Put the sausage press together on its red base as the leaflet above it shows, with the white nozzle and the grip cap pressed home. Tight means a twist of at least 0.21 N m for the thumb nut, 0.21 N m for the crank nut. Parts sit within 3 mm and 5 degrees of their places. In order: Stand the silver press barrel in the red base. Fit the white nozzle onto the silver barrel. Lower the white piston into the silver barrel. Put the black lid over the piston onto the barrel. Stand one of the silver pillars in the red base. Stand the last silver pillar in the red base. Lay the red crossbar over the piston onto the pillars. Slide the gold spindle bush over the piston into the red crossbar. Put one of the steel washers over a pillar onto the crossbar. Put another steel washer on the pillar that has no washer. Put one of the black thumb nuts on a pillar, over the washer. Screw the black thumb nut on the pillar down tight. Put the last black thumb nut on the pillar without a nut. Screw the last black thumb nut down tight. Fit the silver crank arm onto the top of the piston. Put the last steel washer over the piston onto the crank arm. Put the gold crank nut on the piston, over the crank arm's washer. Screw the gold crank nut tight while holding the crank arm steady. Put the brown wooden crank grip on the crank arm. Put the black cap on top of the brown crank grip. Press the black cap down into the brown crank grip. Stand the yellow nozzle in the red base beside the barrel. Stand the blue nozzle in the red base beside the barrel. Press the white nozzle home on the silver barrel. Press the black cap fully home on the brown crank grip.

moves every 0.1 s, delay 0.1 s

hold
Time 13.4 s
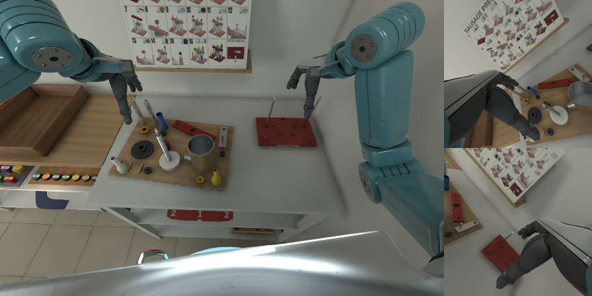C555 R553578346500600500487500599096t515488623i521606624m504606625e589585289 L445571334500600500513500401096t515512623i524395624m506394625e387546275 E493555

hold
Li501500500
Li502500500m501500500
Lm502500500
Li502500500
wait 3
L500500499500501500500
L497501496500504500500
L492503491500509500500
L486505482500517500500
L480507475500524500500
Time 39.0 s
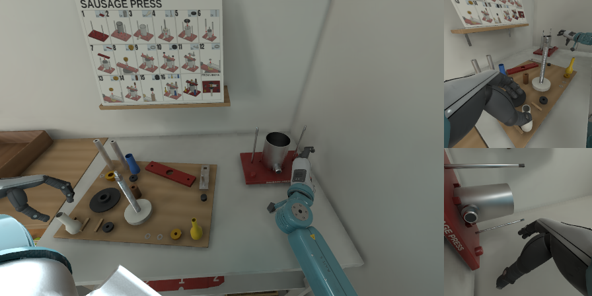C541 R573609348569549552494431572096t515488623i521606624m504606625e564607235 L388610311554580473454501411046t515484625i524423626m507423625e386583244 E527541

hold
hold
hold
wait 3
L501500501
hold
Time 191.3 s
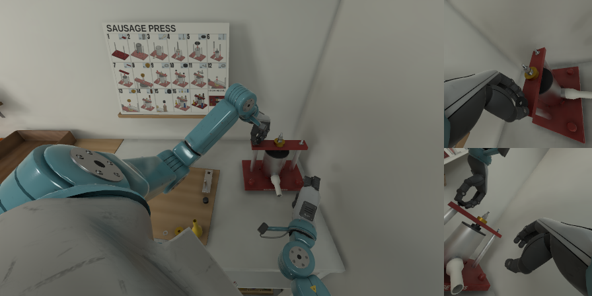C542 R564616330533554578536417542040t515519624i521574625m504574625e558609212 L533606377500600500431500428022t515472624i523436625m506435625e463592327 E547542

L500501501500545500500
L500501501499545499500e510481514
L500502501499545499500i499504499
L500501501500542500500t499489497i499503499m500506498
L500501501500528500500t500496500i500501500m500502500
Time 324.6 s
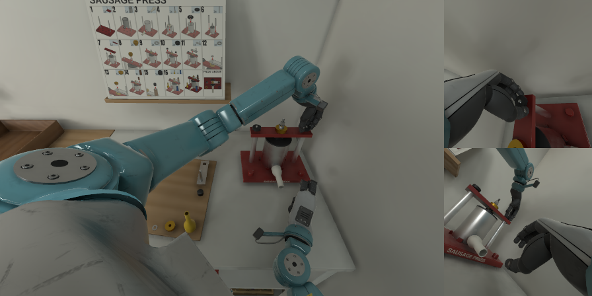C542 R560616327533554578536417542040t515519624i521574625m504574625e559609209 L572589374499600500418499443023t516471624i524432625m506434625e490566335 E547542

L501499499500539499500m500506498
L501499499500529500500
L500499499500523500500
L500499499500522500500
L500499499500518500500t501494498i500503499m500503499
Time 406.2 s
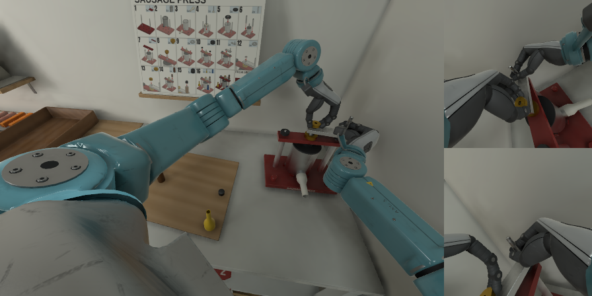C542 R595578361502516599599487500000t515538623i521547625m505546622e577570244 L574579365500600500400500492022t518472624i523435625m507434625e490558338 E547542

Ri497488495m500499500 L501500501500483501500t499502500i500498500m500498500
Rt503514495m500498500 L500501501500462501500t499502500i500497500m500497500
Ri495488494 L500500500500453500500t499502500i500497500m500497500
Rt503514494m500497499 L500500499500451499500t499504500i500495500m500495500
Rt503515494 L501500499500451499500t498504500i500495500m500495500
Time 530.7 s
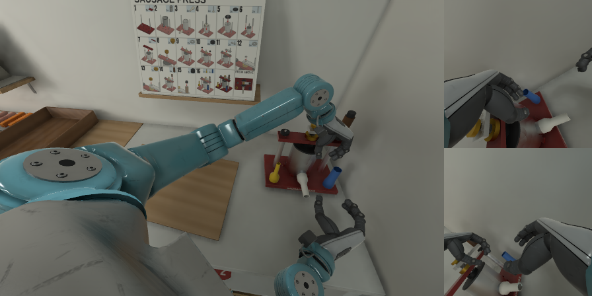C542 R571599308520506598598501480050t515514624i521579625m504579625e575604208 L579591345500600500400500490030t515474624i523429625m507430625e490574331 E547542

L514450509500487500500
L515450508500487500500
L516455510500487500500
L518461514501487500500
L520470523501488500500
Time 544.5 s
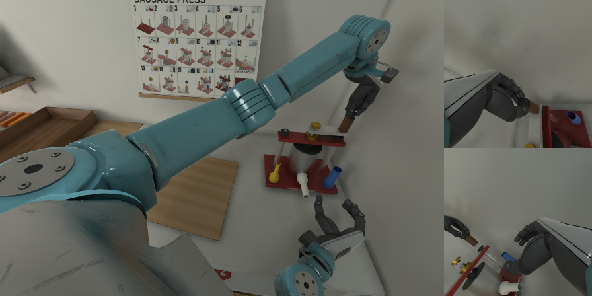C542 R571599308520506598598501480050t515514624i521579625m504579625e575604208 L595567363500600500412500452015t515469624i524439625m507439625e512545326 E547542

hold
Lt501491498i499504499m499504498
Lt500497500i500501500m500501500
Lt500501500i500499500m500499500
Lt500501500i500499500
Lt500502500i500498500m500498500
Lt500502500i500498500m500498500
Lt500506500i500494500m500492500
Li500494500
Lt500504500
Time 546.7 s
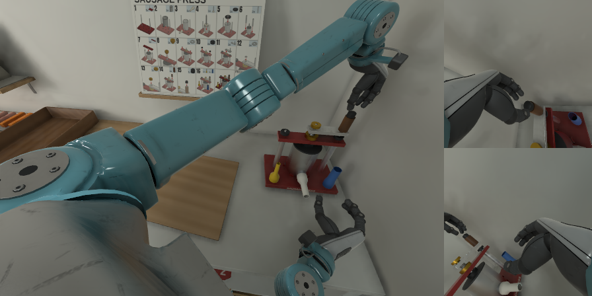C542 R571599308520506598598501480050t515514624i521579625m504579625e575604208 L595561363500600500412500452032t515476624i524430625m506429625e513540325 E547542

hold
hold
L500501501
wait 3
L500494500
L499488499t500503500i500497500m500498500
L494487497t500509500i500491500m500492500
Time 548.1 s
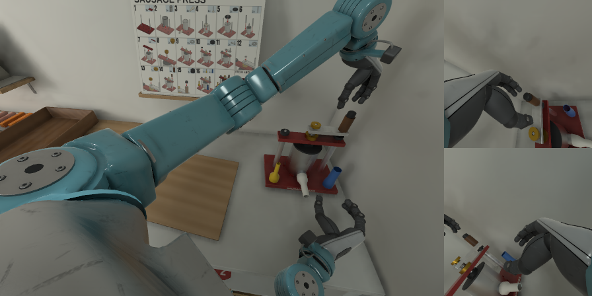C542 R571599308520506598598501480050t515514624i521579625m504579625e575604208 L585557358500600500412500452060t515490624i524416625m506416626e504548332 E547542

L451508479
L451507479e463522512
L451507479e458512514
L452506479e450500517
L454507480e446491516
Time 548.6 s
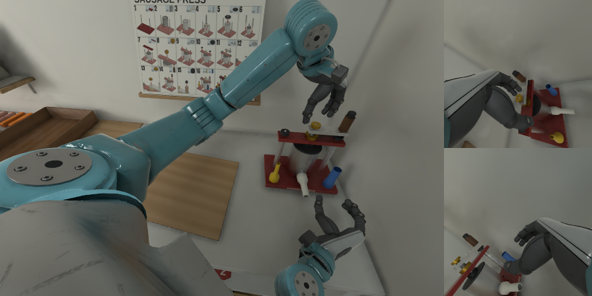C542 R571599308520506598598501480050t515514624i521579625m504579625e575604208 L560561347501600501412501452062t515492624i524415625m507415626e484561340 E547542

L457506481e448486512
L467505485e461489507
L479503491e477496503
L491502496
hold
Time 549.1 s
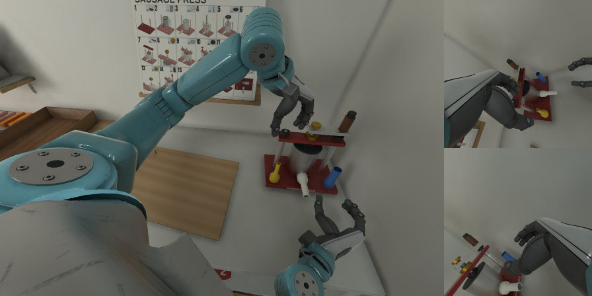C542 R571599308520506598598501480050t515514624i521579625m504579625e575604208 L541564338500600500412501452062t515492624i524415625m506415626e462557345 E547542

L500500500
hold
hold
hold
hold
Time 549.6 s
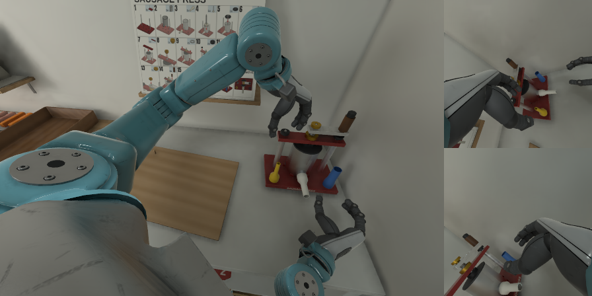C542 R571599308520506598598501480050t515514624i521579625m504579625e575604208 L540564338500600500412500452062t515492624i524415625m506415626e461557345 E547542

hold
hold
hold
hold
hold
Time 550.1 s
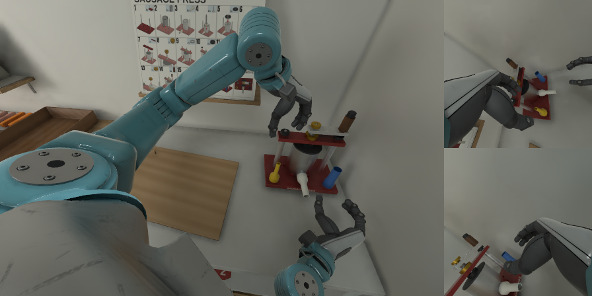C542 R571599308520506598598501480050t515514624i521579625m504579625e575604208 L540564338500600500412500452062t515492624i524415625m506415626e461557345 E547542

done
